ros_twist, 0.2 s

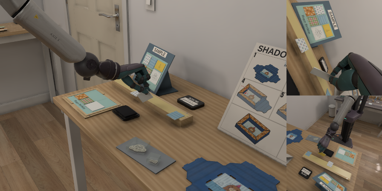R 672 246 96, 59 -20 -78, 70 60 38, 0, tips 16 42 124, 16 55 125, 7 44 65, -10 42 58, -22 41 53. Base. Camera 421 -691 533, 22 88 -43, 97 -26 -2

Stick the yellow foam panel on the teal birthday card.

twist: {linear: {x: -0.100, y: 0.075, z: -0.015}, angular: {x: 0.62, y: 0.06, z: -0.13}}
gripper: {position: 0.000}
thumb: {thumb_x: 0.001, thumb_y: -0.007, thumb_z: -0.001}
index: {index_x: 0.000, index_y: 0.000, index_z: 0.000}
middle: {middle_x: 0.000, middle_y: 0.001, middle_z: 0.008}
ring: {ring_x: 0.000, ring_y: -0.002, ring_z: 0.005}
little: {little_x: 0.004, little_y: -0.001, little_z: 0.005}
cmd_vel: {linear: {x: 0.000, y: 0.000}, angular: {z: 0.00}}
